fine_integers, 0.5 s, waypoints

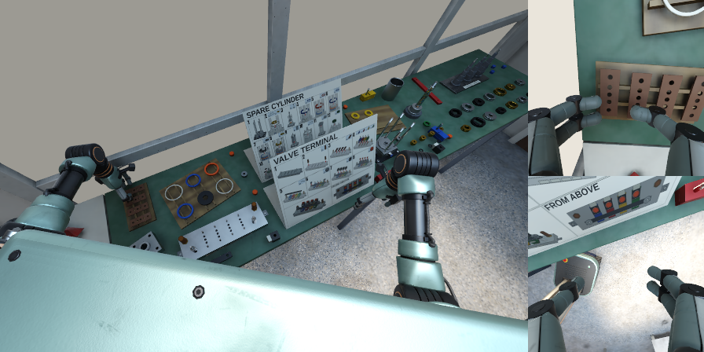R 459 -300 123, 0 0 -100, 35 -94 0, 88, tips 0 -53 146, 12 52 147, -12 52 147. L 397 593 39, 0 0 -100, -79 -61 0, 35, tips 0 26 130, 12 -25 131, -12 -25 130. Base. Camera 120 13 788, 50 8 -86, 17 -99 0
45868,-29996,12300,30893,5647,-7,8799,0,-5341,14577,1152,5164,14668,-1152,5174,14692,39691,59339,3884,-28174,13826,-38,3473,0,2642,12962,1152,-2546,13078,-1151,-2535,13046,0,0,0

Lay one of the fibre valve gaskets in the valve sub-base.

45836,-30014,12306,30894,5647,-11,8823,0,-5363,14574,1152,5139,14659,-1151,5149,14683,39154,58142,3012,-28424,14144,328,3482,0,2633,12967,1152,-2573,13088,-1151,-2592,13118,-8,-12,-1
